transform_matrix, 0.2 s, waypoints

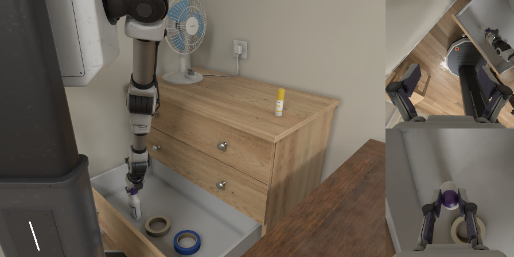R 417 -56 460, 38 27 -88, 56 -83 0, 29. L 447 249 1049, 0 0 -100, 0 -100 0, 96. Camera -649 -374 1274, 90 4 -43, 3 -100 -2
right matrix: 0.731 0.563 0.385 0.417 0.496 -0.827 0.266 -0.056 0.468 -0.004 -0.884 0.460; gripper: 0.029
left matrix: 1.000 0.000 -0.002 0.447 0.000 -1.000 0.000 0.249 -0.002 0.000 -1.000 1.049; gripper: 0.096

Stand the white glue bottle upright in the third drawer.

right matrix: 0.736 0.556 0.387 0.416 0.490 -0.831 0.262 -0.057 0.468 -0.003 -0.884 0.457; gripper: 0.060
left matrix: 1.000 0.000 -0.001 0.447 0.000 -1.000 0.001 0.249 -0.001 -0.001 -1.000 1.049
